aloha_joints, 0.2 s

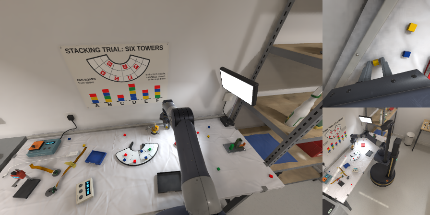R joints 0 77 33 0 69 38, 715 0 14, 0 0 -100, -61 -79 -1, 28. Torso joints 470. Base. Head -8 38. Camera 28 142 758, 78 -11 -62, -14 -99 0
[0.002, 1.349, 0.581, 0.004, 1.206, 0.658, 0.25, 0.470, 0.000, 0.000, 0.000, -0.138, 0.662]

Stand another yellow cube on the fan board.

[0.001, 1.342, 0.596, 0.002, 1.191, 0.660, 0.00, 0.470, 0.000, 0.000, 0.000, -0.138, 0.662]
